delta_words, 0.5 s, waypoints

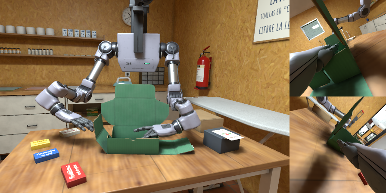R -315 332 797, 20 98 -7, 97 -21 -14, 29, tips 56 104 74, 30 143 97, 5 153 102, -20 144 97, -44 122 85. L 34 370 796, -47 88 8, 88 45 18, 0, tips 56 -102 77, 30 -143 97, 5 -67 125, -13 -68 122, -44 -122 86. Base. Camera 380, 0 17 98, 100 -2 0

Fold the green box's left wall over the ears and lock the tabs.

R right 63 up 8 tipnear 1 tipright 4 close 1i500499500m500502497r500501500l500500501 L left 1 down 9 away 5 tipaway 2 tipleft 1t500500500i500500500m500499501r500500500l500500500 B500500500
